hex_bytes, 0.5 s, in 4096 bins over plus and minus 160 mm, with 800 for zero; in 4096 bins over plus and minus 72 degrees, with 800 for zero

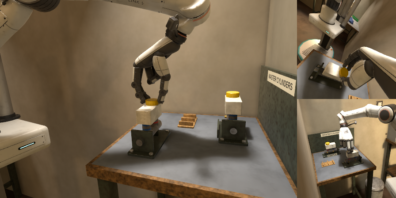R 4 127 586, 0 100 1, -86 0 51, 35, tips 18 37 177, 34 95 178, 8 93 177, -14 61 79, -31 60 72. Base. Camera 277, -1 22 98, 100 6 0

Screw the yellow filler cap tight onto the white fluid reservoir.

80380574E80080080094181C7478037FE8A48038078BB80F8037E184A7FB7F0835800800800
